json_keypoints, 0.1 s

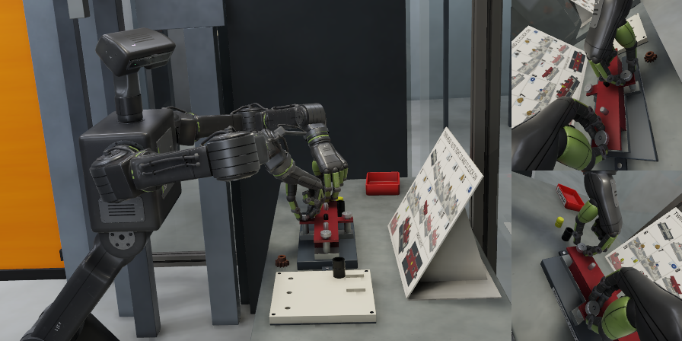R 434 3 89, 0 1 -100, 85 52 0, 16, tips 14 32 124, 24 64 125, 7 62 125, -10 40 59, -21 39 53. L 487 129 90, -1 1 -100, -47 88 1, 15, tips 14 -31 124, 24 -63 125, 5 -59 125, -9 -40 61, -21 -40 55. Base. Camera 525 -1689 703, -12 95 -28, 99 10 -7
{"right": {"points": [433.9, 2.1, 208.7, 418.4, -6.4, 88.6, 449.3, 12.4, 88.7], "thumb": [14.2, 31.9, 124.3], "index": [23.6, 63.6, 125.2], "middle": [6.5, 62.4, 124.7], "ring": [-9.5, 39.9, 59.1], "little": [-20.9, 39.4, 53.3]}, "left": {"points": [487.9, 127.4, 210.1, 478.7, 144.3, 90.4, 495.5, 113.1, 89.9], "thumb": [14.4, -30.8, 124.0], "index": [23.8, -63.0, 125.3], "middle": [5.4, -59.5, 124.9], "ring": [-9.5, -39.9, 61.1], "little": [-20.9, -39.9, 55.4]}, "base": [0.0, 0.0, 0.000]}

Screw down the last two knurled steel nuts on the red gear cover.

{"right": {"points": [434.3, 3.4, 208.8, 424.0, 2.9, 88.8, 445.0, 5.5, 88.8], "thumb": [18.0, 52.5, 117.3], "index": [22.6, 53.6, 122.3], "middle": [6.3, 54.5, 121.7], "ring": [-9.5, 40.9, 57.1], "little": [-20.5, 40.2, 52.0]}, "left": {"points": [487.2, 127.6, 209.1, 486.1, 139.3, 89.2, 487.6, 118.9, 88.9], "thumb": [16.3, -49.9, 118.0], "index": [21.9, -51.7, 121.5], "middle": [5.4, -49.6, 120.3], "ring": [-9.5, -39.9, 58.9], "little": [-20.9, -39.9, 53.4]}}
